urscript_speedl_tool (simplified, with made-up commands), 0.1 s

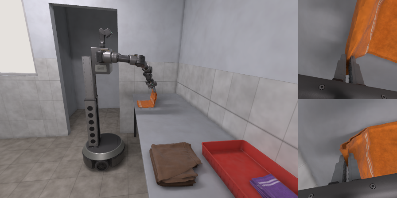R 94 440 1684, 40 91 6, -90 40 -14, 6. L 64 439 1883, 40 91 7, -90 41 -14, 7. Base. Camera 638, 1 30 95, 100 -4 0

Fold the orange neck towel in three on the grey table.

right: speedl(in_tool([-0.003, 0.023, 0.024, 0.07, -0.02, 0.01]), a=5)
right: rq_move(246)
left: speedl(in_tool([0.001, 0.028, 0.023, 0.10, -0.01, 0.00]), a=5)
left: rq_move(244)
set_base([0.000, 0.000, 0.00])
